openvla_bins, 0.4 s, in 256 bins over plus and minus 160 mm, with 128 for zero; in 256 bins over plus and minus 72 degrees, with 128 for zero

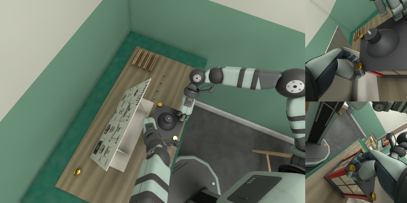R 149 61 733, -11 44 89, -29 85 -45, 26, tips 12 20 105, 20 58 105, 5 58 105, -8 34 55. L -12 119 697, -10 32 94, 21 93 -30, 25, tips 13 -20 104, 20 -58 106, 5 -58 105, -8 -34 55. Base. Camera 880, 8 -38 -92

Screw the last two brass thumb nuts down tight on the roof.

128 128 128 133 106 72 82 128 128 128 128 128 128 128 128 128 128 128 128 128 128 128 133 106 72 79 128 128 128 128 128 128 128 128 128 128 128 128 128 128 128
